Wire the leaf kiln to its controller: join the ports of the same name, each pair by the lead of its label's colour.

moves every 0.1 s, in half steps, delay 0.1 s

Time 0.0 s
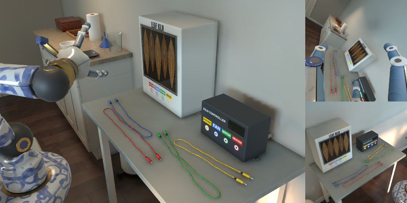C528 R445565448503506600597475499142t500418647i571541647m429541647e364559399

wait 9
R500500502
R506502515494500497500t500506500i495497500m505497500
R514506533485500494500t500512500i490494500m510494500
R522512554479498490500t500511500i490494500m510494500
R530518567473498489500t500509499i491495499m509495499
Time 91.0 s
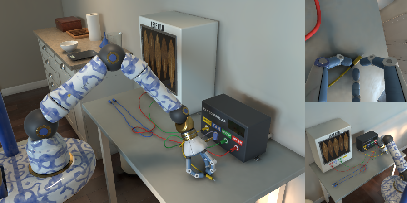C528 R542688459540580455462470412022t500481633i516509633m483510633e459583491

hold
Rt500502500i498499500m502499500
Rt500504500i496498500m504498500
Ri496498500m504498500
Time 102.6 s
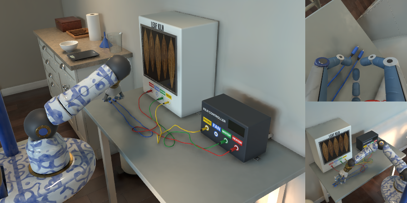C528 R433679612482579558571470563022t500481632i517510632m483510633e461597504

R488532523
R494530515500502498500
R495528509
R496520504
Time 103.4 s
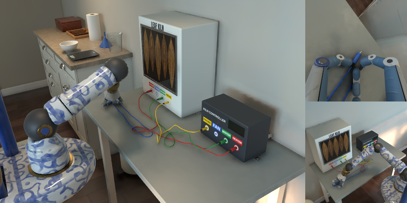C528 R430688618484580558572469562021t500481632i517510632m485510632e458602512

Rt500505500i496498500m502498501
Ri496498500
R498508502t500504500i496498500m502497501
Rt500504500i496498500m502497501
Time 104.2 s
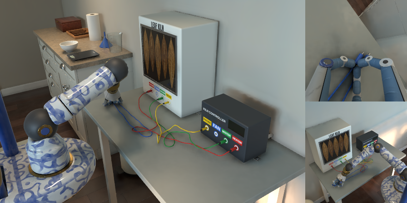C528 R431689618484580558572469562008t500489633i511506633m491508632e458602512

R498482500t500504498i495497497m504495497
R499468494t500505498i494497496m504496496
R503462490m505496495e504478481
R505468487t500504498i495498497m504496496e504480481
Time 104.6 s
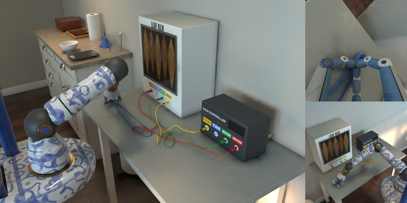C528 R430685617484580558572470563001t500491632i507504631m493505631e458600510

R505478489t500504498i495497497m505497497e504486483
R501488494t500503501i498499502m502498502e503494492
R500496498e502498496
Rt500503501i497498502m503498501
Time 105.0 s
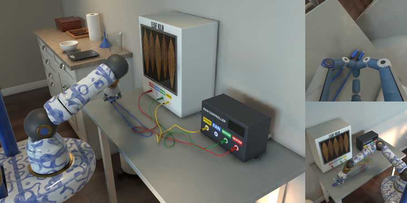C528 R431680615483580558572470563000t500493632i506504631m493504632e459597507

Rt500504497i495497497m505497496
Rt500505496i494497495m506496495
R501490492t500503497i497498496m504498496
R502476482t500496498i503502498m497501498
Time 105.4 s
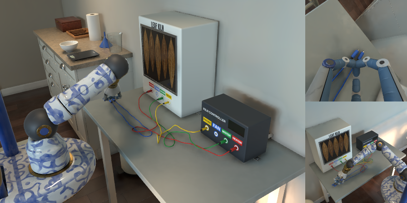C528 R431680615483580558572470563000t500493633i506503633m494504633e459597507

R502468468498496500500t500490499i509505500m491505499
R499470452496494498500t500489500i510506501m490505500
R497484454496494498500
R490506465496496500500
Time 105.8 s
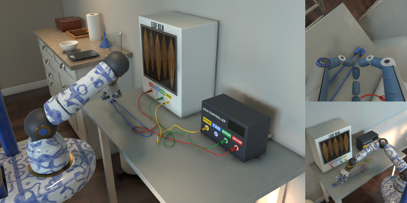C528 R431674607483581556570470565017t500483633i514508633m486508632e460592501

R490520485i501501500
R492522501498498500500
R496516504
R500506502
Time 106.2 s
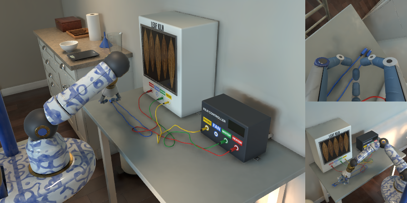C528 R429678604481582554569472567022t500481633i516510633m483509633e461592499

hold
hold
R494514517
R489530531
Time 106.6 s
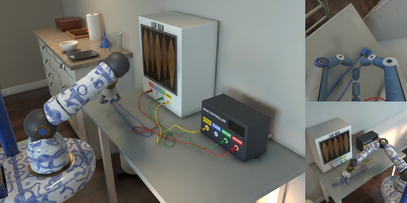C528 R429678605481582554569472567022t500481633i516510633m483509633e461593500

R489540531
R492538521502500498500
R495530511
R496522504
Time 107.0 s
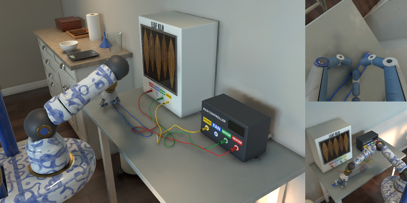C528 R427686611482582554569471567022t500481633i516510633m483509633e459598507

hold
hold
R500502498
hold
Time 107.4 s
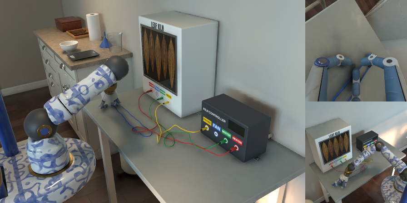C528 R427688611482582555569471567022t500481633i516510633m484510632e459599509

hold
R500502500m499499501
R500504498
R496502486
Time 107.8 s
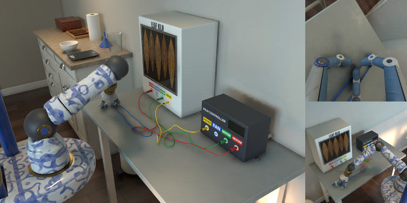C528 R427689611482582555569471567022t500481633i516510633m484510632e459599509

R491502475e493474491
R488502465m498499501e489466489
R485502459m497499501e487464487
R485500457e483462488
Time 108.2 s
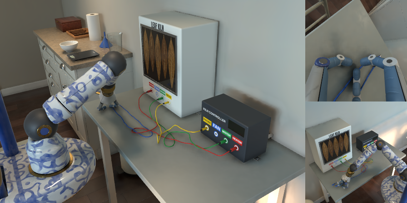C528 R425689605482582555568470567021t500482632i516510633m485510632e457594507

R485500459m497498502e479460490
R486502465t500499500e477464494
R489502471m497498501e480470498
R494502483e488484499
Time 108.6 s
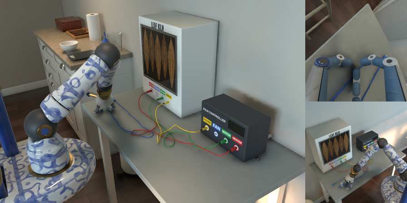C528 R422689597482582555568470567022t500481633i516510633m484510633e452585505

Re496496500
Rm497498501
hold
R500498500m496497501
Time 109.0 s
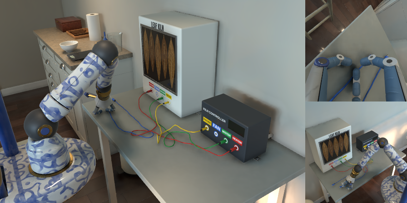C528 R422689595482582555568470567022t500481632i516510633m484510633e451583505

R503486494500502502500
R507470489500504502500
R513450489502506502500m499500500
R517442494504508502500m502502499
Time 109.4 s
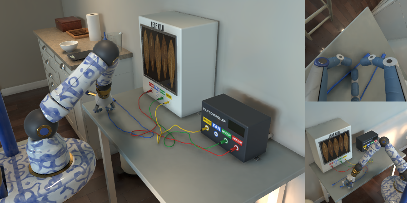C528 R423684594483582555570471565023t500481632i516510633m481507634e452582502

R517456508504508502500
R514478519
R506500519500502500500m501501500
R502512514
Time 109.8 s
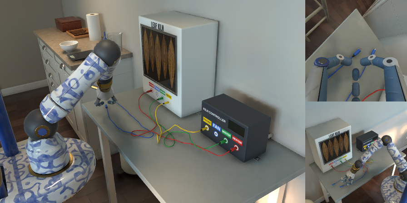C528 R426677596485580557573470561023t500481632i516510633m483509633e454580496

R499510508
hold
hold
hold
